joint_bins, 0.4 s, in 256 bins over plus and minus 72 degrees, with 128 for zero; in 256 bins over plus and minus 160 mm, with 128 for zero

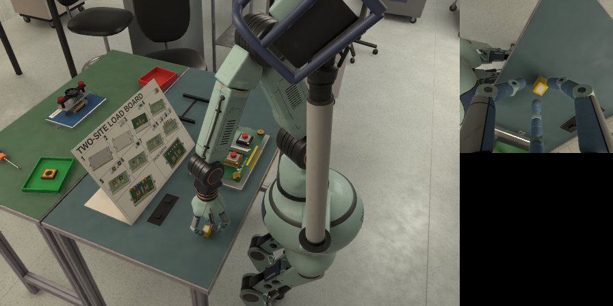R joints -42 11 141 -14 23 59, 212 203 51, 0 0 -100, 100 -9 0, 42, tips 0 -29 147, 25 14 147, -25 15 146. Torso joints 275. Base. Camera 11 847 987, 15 -71 -68, -98 -22 1

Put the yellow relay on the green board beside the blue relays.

128 133 129 124 122 132 75 128 128 128 128 128 128 128 128 128 128 128 128 128
